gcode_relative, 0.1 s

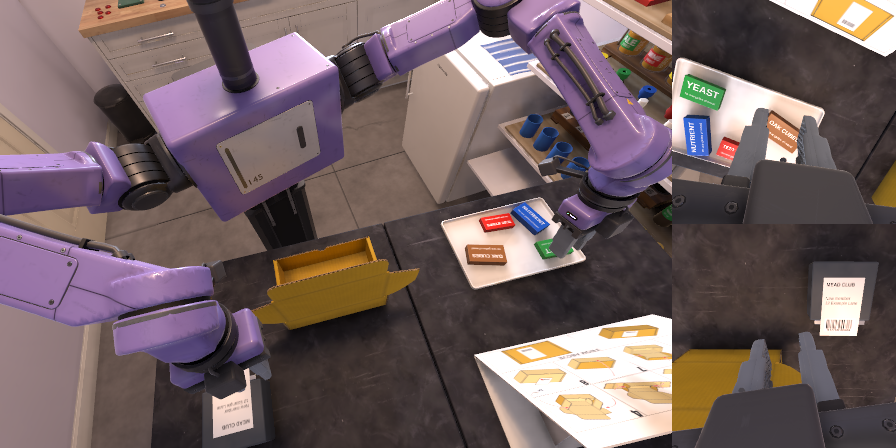R 472 -220 295, 17 -3 -98, -16 -99 0, 28. L 588 349 224, 17 -3 -98, -17 -99 0, 28. Base. Camera 591 -117 760, -46 23 -85, 55 83 -7

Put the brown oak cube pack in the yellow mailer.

T2 G91 G1 X-10.5 Y-2.2 Z-12.3 A0.0 B0.5 C6.0 S28.4
